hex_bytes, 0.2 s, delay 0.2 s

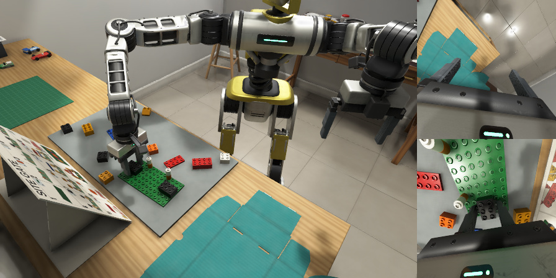R -216 629 576, 0 100 0, -57 0 -82, 43. L 334 374 453, 0 100 0, 99 0 -13, 110. Base. Camera 661, 2 66 75, 100 -3 0

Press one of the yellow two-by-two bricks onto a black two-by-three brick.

6DE7146C97FF80181C9AD800800800800800800000800800800
